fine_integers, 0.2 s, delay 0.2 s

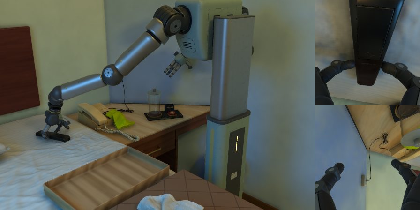R 573 -211 287, 56 36 -75, -60 80 -6, 92, tips 0 -56 145, 23 102 129, 0 54 147, -23 101 131. L 517 667 81, 27 11 -96, -45 89 -3, 44, tips 0 33 128, 23 -103 129, 0 -29 131, -23 -98 133. Base. Camera -1055 1197 809, 74 -59 -34, -62 -78 -1
57256,-21090,28691,-7911,22938,2174,9185,0,-5560,14475,2303,10241,12927,0,5395,14685,-2303,10093,13073,51681,66713,8129,-6586,27704,624,4421,0,3323,12771,2303,-10268,12903,0,-2867,13061,-2303,-9820,13303,0,0,0

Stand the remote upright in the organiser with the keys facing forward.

57274,-21078,28677,-7902,22937,2194,9248,0,-5574,14467,2303,10233,12936,0,5430,14682,-2303,10258,12917,51651,66497,7859,-6539,27730,626,3386,0,2605,12761,2303,-10001,13118,0,-2179,12867,-2303,-10075,13054,-3,-16,1
